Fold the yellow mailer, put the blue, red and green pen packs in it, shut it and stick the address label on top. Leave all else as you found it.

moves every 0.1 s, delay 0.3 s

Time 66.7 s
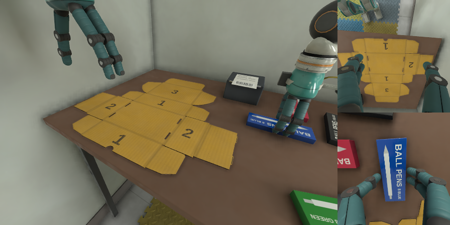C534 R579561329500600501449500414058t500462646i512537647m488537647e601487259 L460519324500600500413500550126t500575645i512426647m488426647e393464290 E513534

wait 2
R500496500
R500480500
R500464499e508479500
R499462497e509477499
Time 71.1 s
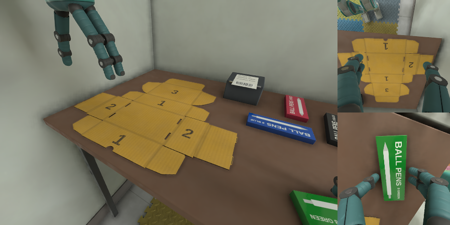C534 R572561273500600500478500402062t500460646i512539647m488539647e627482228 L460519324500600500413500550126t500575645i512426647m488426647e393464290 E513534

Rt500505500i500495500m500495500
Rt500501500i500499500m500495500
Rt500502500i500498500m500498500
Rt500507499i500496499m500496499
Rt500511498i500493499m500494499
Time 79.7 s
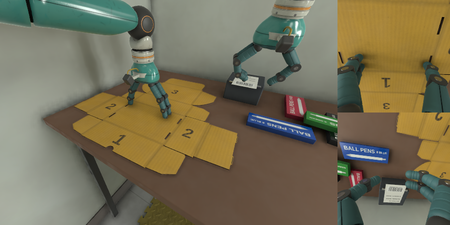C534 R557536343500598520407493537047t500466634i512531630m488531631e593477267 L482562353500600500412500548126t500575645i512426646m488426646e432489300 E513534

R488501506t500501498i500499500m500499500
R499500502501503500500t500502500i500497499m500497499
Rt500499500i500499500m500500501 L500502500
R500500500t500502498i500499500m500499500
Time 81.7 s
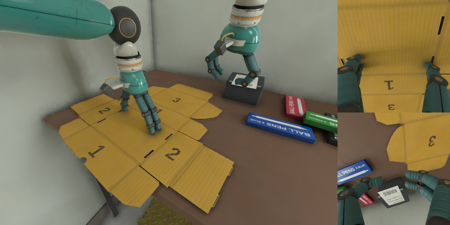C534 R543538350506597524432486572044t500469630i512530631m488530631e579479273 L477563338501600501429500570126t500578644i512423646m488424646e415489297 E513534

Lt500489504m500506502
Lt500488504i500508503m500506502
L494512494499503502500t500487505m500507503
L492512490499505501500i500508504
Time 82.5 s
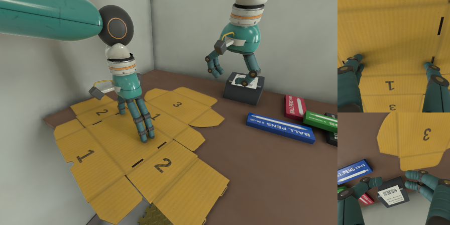C534 R543538350506597524432486572044t500469630i512530631m488530631e579479273 L474563333502600501436500577126t500577644i512425646m488425646e410489296 E513534

hold
Lt500487505m500508503
Li500511504
R498508503 L495514495
R494523506500499500500 L495516495
R491534508 Lt500487504i500512503
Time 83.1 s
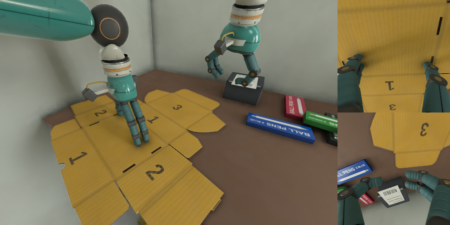C534 R543538350506597524432486572044t500469630i512530631m488530631e579479273 L472563330501600501441500581126t500576645i512424646m488425646e408489295 E513534

R490536509500499500500 L495517495
R489534512 Lm500508502
R488533515 Lt500486504i500512504m500509503
R489525513
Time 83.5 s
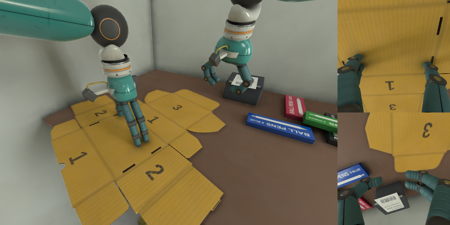C534 R541546352506597524432486572044t500469630i512530631m488530631e574483273 L472563330501600501441500581126t500576646i512425646m488425647e408489295 E513534

hold
R499501503 Li500513505
Lt500485505
hold
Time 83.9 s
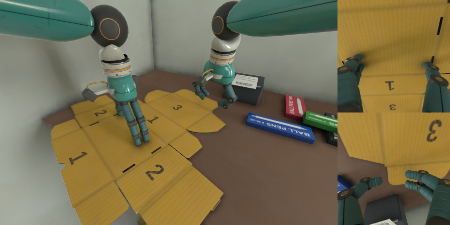C534 R537560356506597524432486572044t500469630i512530631m488530631e559488274 L473563330501600501441500581126t500576645i512425646m488425646e408489295 E513534

Li500514505
Lm500510503
R499501502 Lm500510504
Lt500485506
R499500502 Lt500484506i500515505m500510504
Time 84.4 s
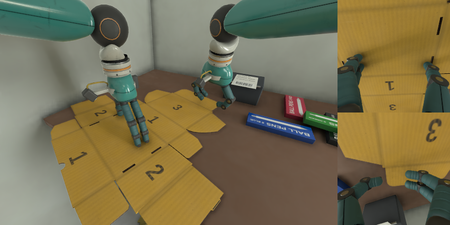C534 R537561357506597524432486572044t500469630i512530631m488530631e558489274 L472563330501600501441500581126t500576645i512425646m488425646e408489295 E513534

hold
hold
R497508499
R494515497500499500500 Li500515505
R495515498 Lt500484505
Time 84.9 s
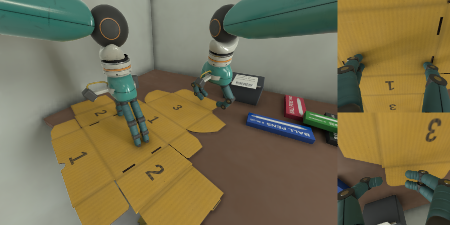C534 R536561357506597524432486572044t500469630i512530631m488530631e557488275 L473563330501600501441500581126t500576645i512425646m488426647e408489295 E513534

R499509500 Lt500483505
R500505501 Li500516505
R500502501
Lm500511503
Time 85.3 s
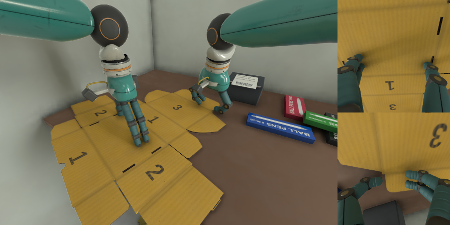C534 R535565356505597524431486571044t500469630i512530631m488530631e556491274 L472563330501600501441500581126t500576645i512425646m488426647e408489295 E513534

hold
hold
R500502501 Li500517506m500511504
R500503501
R499503501
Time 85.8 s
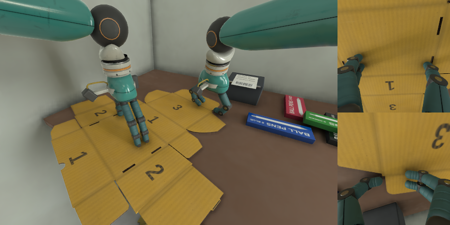C534 R535566356505597525431486571044t500469630i512530631m488530631e555491274 L472563330501600501441500581126t500576645i512425646m488426646e407489295 E513534

Lt500483505
Lt500482505i500518505
hold
R499502502
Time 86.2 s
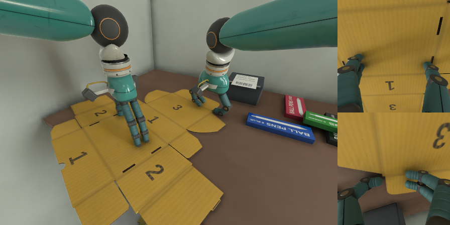C534 R535566356506597524431486571044t500469629i512530631m488530631e555491274 L472563330501600501441500581126t500576645i512425647m488426647e408489295 E513534

R497502504
R496502506501500501500 Lt500482506
R494501506502500501500
R495501507t500499501
R494501507502500500500 Lt500481506i500518505
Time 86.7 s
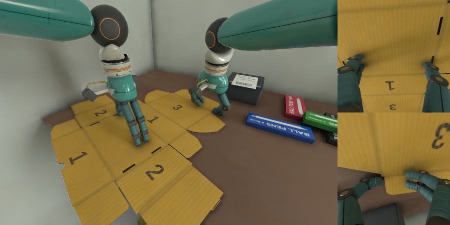C534 R534566357505597524431486571044t500469629i512530631m488530631e553491274 L472563330502600501441500581126t500576645i512425646m488426647e408489295 E513534

R493501507503500501500t500501501 L495517496
R495502506503499501500t500504500
Rt500506500
Rt500507500 Lm500509503
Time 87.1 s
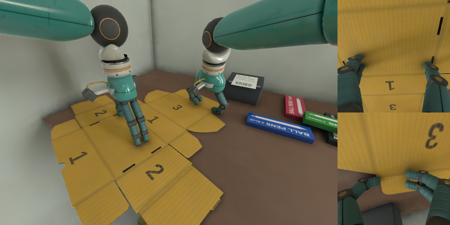C534 R533566359505596527431484571048t500465630i512530631m488530631e549490274 L472563331502600501441500581126t500576645i512426647m488427647e408489295 E513534

Rt500508500
R497502504501500500500t500509499
R496494504501500498500t500509499
R496484503503500495500t500509498 Li500517505
R494473501506500493500t500509498 Lm500508503
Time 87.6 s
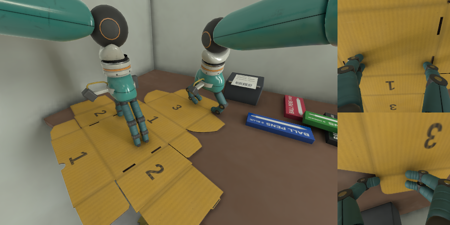C534 R532566359505596528431483570048t500464630i512530631m488530631e549491274 L472563331501600501441500580126t500575645i512426647m488427647e408489295 E513534

R493467497510499491500t500509497
R491464494512499490500t500509497 Lt500482505
R489463492512499489500
R486463489513499489500t500507497
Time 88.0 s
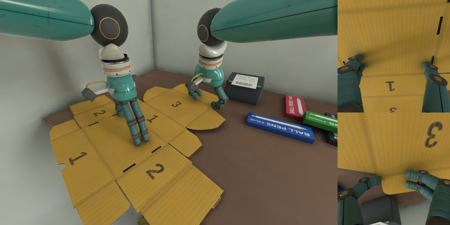C534 R532559359512594532430486570046t500467631i512530631m488530631e556489275 L472563330501600501440500580126t500575646i512427647m488427647e407489295 E513534

R484463487513499489500 Lt500483505i500516505m500508503
R483466485512499489500t500506496
R484470483512499488500t500498500 Lm500508503
R482473482512499488500t500495501 Lt500484505
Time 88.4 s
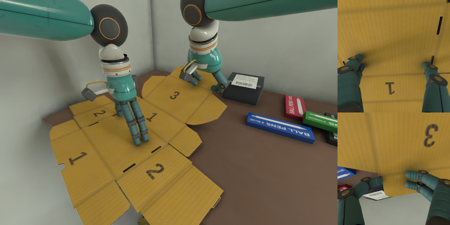C534 R529543355526584548427485566043t500470630i512530631m488530631e566483275 L472563331501600501440500580126t500574646i512426647m488427647e407489295 E513534

R478474483511499489500t500494502
R478479486510499490500
R481485489508499492500 Lt500485504m500507502
R489492494504500495500
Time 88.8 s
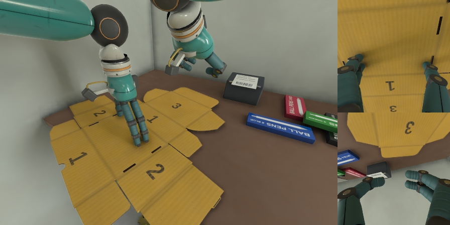C534 R522529347538568563423486562040t500473628i512530631m488530631e564477276 L472563331501600501440500580126t500574646i512426647m488426647e408489295 E513534

R496498499501500498500
R500501502
Lt500486505
R502502499t500497501i500503501m500503501
